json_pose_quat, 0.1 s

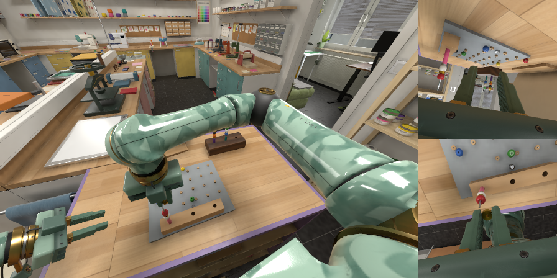R 343 -4 191, 0 0 -100, -11 -99 0, 15. L 407 182 111, 21 -80 -57, 97 26 0, 30. Base. Head -25 41. Camera 136 -35 552, 69 -32 -65, -43 -90 0
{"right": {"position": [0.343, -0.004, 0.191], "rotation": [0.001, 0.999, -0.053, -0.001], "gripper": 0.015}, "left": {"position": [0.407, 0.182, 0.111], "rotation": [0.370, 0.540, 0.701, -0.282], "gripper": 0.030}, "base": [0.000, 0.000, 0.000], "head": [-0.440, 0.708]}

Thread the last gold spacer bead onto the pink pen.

{"right": {"position": [0.340, 0.009, 0.190], "rotation": [-0.001, 0.999, -0.053, -0.002], "gripper": 0.000}, "left": {"position": [0.408, 0.181, 0.111]}}
